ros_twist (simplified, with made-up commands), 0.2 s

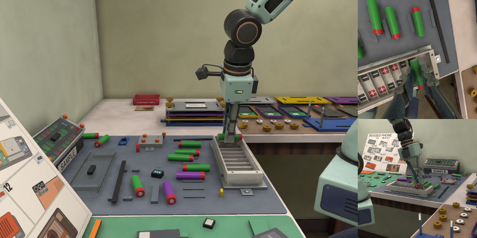R 350 81 885, 19 -23 -95, 63 -72 30, 17. Base. Camera -9 705 1146, 62 -72 -30, -76 -65 0

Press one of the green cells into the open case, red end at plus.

twist: {linear: {x: 0.004, y: -0.001, z: -0.034}, angular: {x: -0.08, y: 0.09, z: -0.04}}
gripper: {position: 0.011}
cmd_vel: {linear: {x: 0.000, y: 0.000}, angular: {z: 0.00}}
